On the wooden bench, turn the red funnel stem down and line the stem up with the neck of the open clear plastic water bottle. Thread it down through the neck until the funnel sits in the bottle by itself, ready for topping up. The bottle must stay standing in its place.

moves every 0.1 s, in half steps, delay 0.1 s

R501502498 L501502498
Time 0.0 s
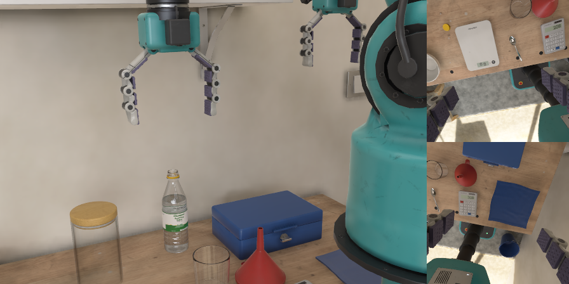C515 R564527493500600500590500544116e617429409 L485540423500600500590500544116e544425356

R492514494
R478534489500500500488
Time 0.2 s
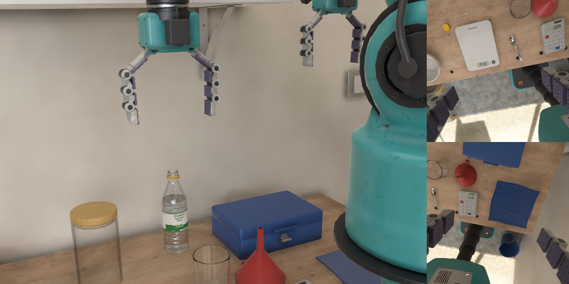C515 R564527493500600500590500544116e617429409 L485540423500600500590500544116e544425356

R462558481
R445580473500500500477
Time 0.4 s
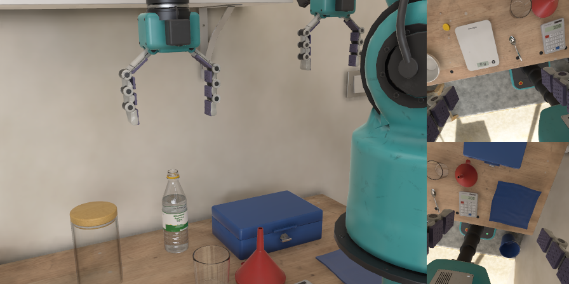C515 R562530493500600500590500544116e616429410 L485540423500600500590500544116e544425356

R436596469
R431606467500500500478
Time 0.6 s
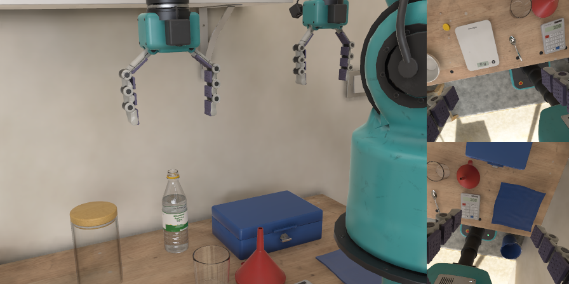C515 R557536491500600500590500544093e614431412 L485540423500600500590500544116e544425356

R429610467
R429612467501500502487
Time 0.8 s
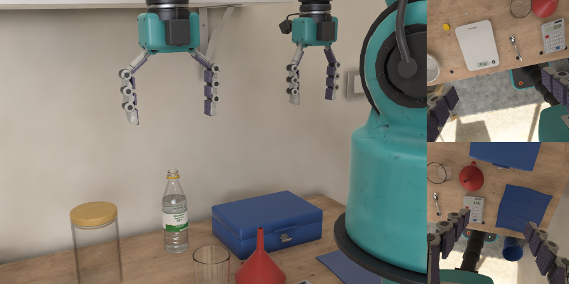C515 R552545488501600500590499544081e609433415 L485540423500600500590500544116e544425356

R431612467
R434614468501500502487
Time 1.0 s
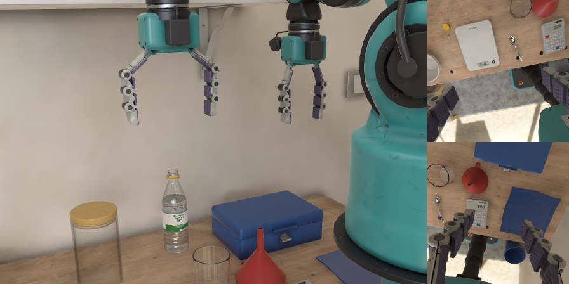C515 R546554486500600500590500544069e604436419 L485540423500600500590500544116e544425356

R436616469
R438616471498500501487
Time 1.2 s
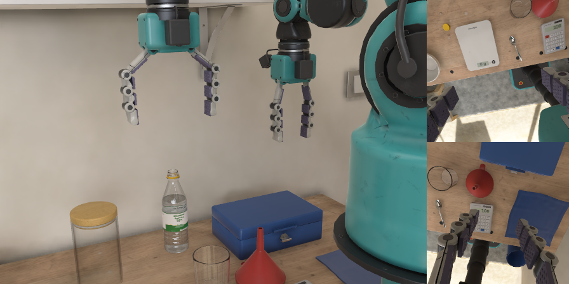C515 R540563483500600501590500544057e598440422 L485540423500600500590500544116e544425356

R441618472
R445620473500500500494
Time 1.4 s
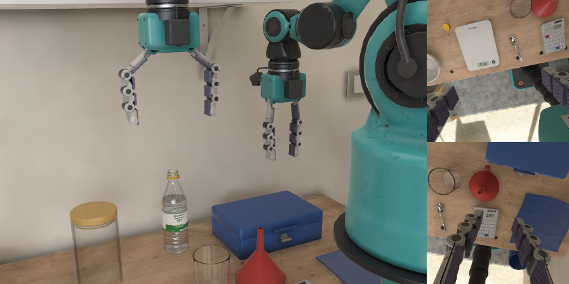C515 R535572481500600500590500544045e592445425 L485540423500600500590500544116e544425356

R450620474
R457616478
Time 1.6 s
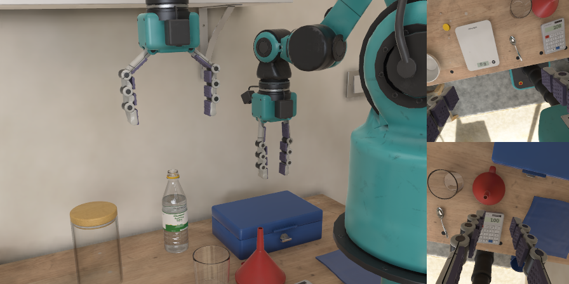C515 R531582479500600500590500544040e586451428 L485540423500600500590500544116e544425356

R466606482
R476594488
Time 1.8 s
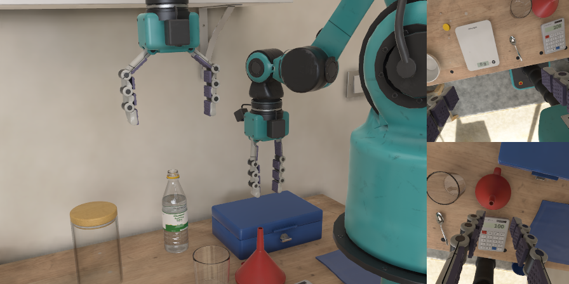C515 R527591478500600501590499544040e581458431 L485540423500600500590500544116e544425356

R485576491 L504500499
R494560493
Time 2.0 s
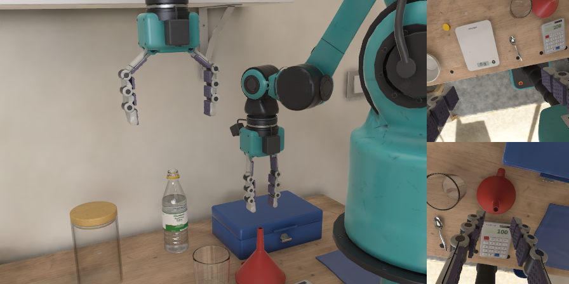C515 R525599477500600501590499544040e577464433 L485540423500600500590500544116e544425356

R499540496
hold
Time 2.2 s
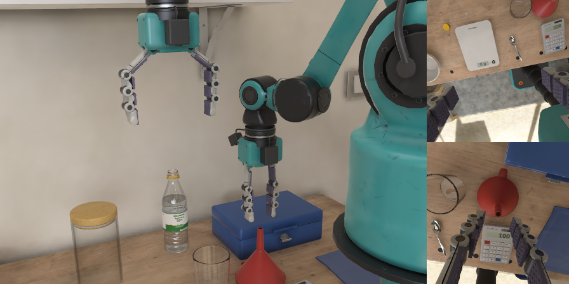C515 R524604476500600500590499544040e574468434 L485540423500600500590500544116e544425356

hold
hold
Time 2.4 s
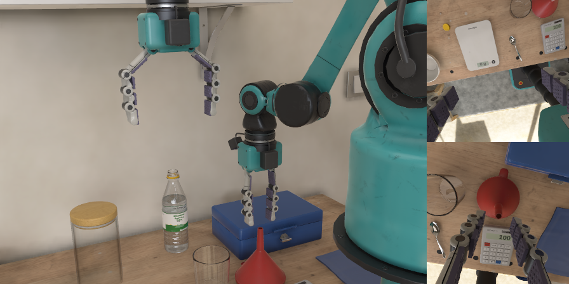C515 R524605476500600500590500544040e573470434 L485540423500600500590500544116e544425356

hold
hold
hold
R504502499
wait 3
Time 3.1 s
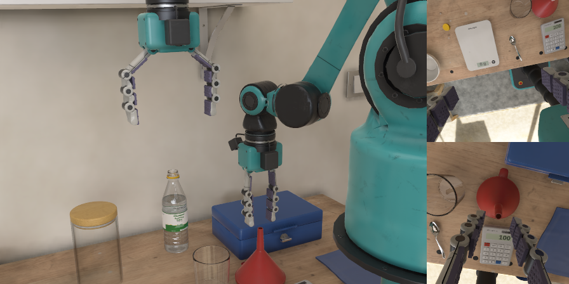C515 R524605476500600500590500544040e573470435 L485540423500600500590500544116e544425356

R504516499498500501500
R504530499
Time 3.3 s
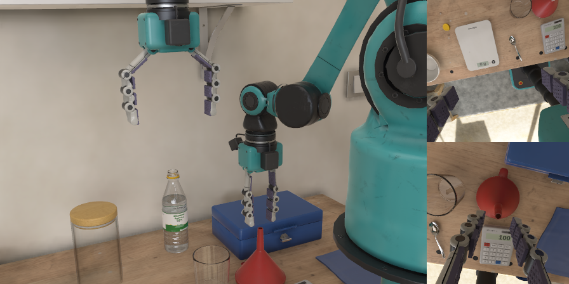C515 R524605476500600500590500544040e573470435 L485540423500600500590500544116e544425356

R504542499
R502546499
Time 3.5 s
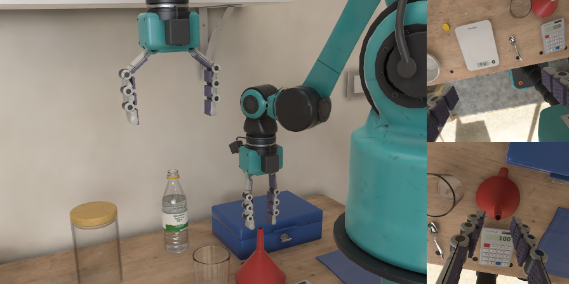C515 R525608476500600500590500544040e573472435 L485540423500600500590500544116e544425356

R502546499
R501546498
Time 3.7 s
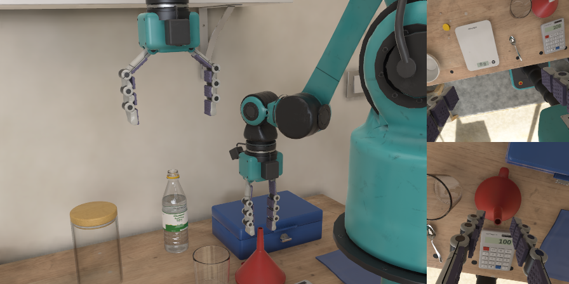C515 R525612476500600500590500544040e572474436 L485540423500600500590500544116e544425356

R501542498
R501536498
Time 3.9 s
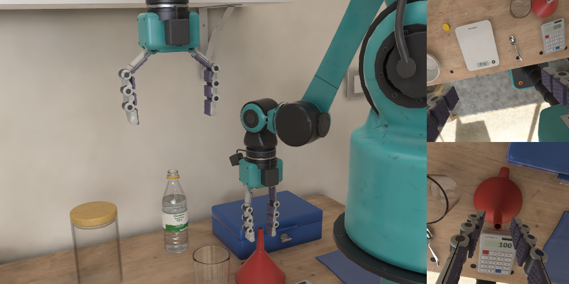C515 R525615476500600500590500544040e571477437 L485540423500600500590500544116e544425356

hold
R502512499
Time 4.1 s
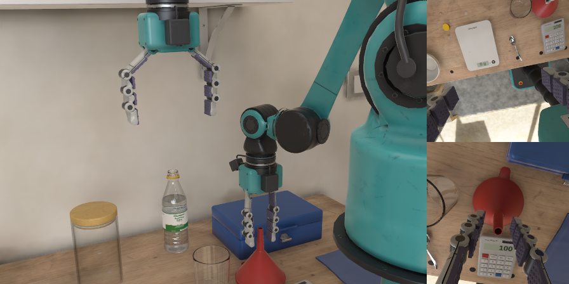C515 R524618476500600500590500544040e570480438 L485540423500600500590500544116e544425356

hold
R502502499500500500460
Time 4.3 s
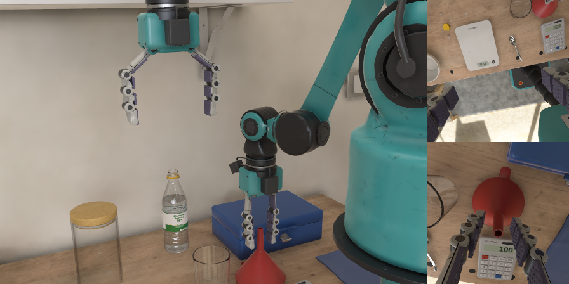C515 R524619476500600500590500544040e570481438 L485540423500600500590500544116e544425356

hold
hold
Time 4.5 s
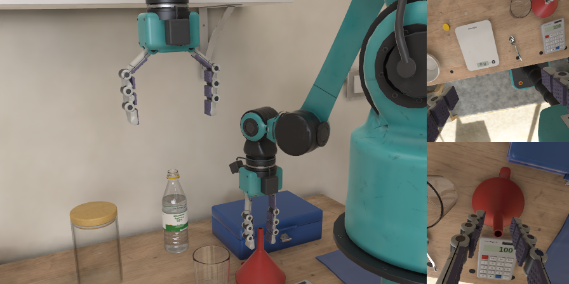C515 R524619476500600499590500544034e570481438 L485540423500600500590500544116e544425356

hold
hold
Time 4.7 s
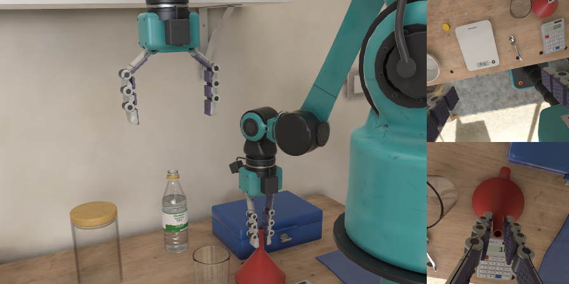C515 R524619476500600499590500544016e570481438 L485540423500600500590500544116e544425356

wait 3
R503472497 L498500507508504500500
R503442497501500502500 L492500517516510500500
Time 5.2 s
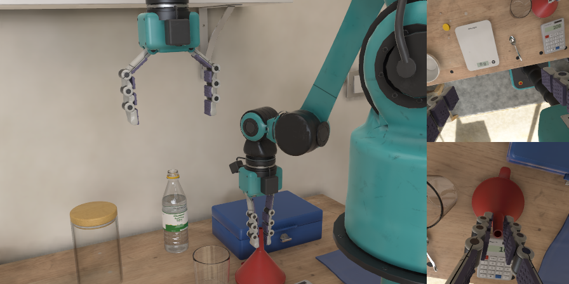C515 R524619476500600499590500544016e570481438 L485540423500600500590500544116e544425356

R508404500500500506500 L484500527524516498500
R515380502495500514500 L480500532532520498500
